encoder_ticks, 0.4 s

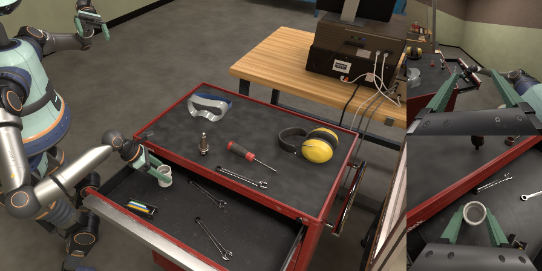R joints 17 58 -21 117 -141 70 36, 503 -331 55, 65 0 -76, 1 -100 1, 46. L joints 51 50 -15 136 -70 53 18, 320 53 405, 18 -98 -12, -91 -21 37, 80. Torso joints 351. Camera 461 -1133 868, 16 76 -63, 98 -21 0
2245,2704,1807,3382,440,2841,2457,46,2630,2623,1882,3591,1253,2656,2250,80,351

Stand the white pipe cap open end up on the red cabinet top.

2357,2744,1852,3427,561,2969,2447,36,2630,2623,1882,3591,1253,2656,2250,80,351
